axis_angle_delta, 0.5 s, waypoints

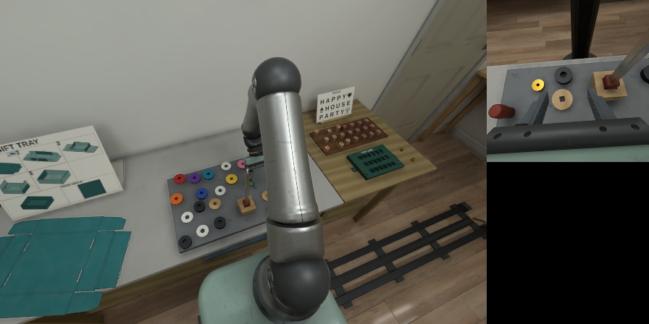R 394 -98 112, -67 -1 -74, -2 100 0, 63. Base. Head -19 52. Camera 3 125 818, 58 -20 -79, -33 -94 0

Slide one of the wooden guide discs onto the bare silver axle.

position: -1.1 -1.7 -4.4; rotation: -0.10 0.99 0.04 1.8
base: 0.0 0.0 0.0
head: -0.2 -0.1
